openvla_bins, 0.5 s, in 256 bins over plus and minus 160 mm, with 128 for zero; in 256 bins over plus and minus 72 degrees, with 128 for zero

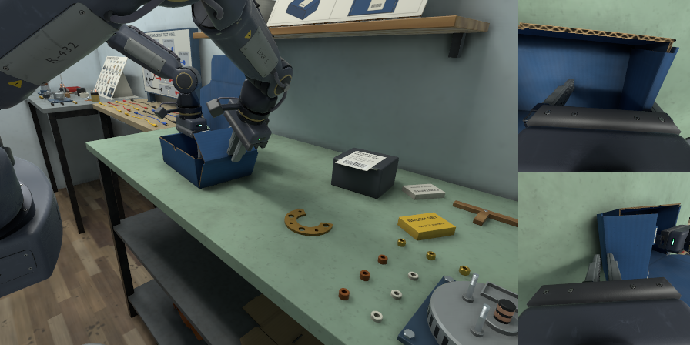R -57 -45 704, -33 61 72, -50 -76 42, 13. L -198 -48 908, -1 92 38, -60 -31 74, 109. Base. Camera 315, 0 -93 -38

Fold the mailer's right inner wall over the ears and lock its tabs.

141 152 118 145 123 139 116 128 128 127 128 128 128 255 128 128 128
